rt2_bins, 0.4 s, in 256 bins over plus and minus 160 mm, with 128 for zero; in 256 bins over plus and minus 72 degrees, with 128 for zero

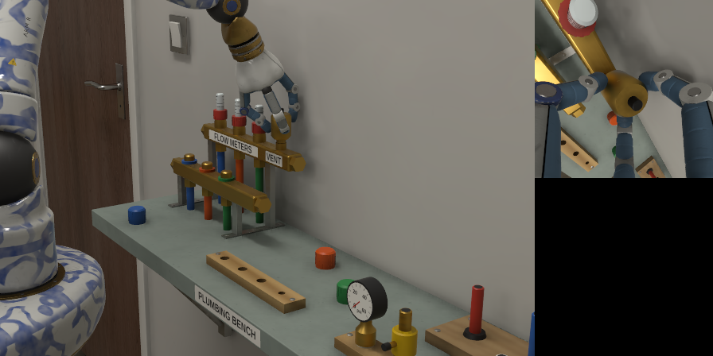R 577 -152 216, 41 -18 -89, 14 -96 26, 34, tips 0 -27 146, 22 12 147, -19 12 144. Base. Camera -685 -932 541, 81 52 -28, 54 -84 0

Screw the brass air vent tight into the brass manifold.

0 128 127 127 163 126 57 221 128 129 128 127 128 127 126 128 129 128 128 128
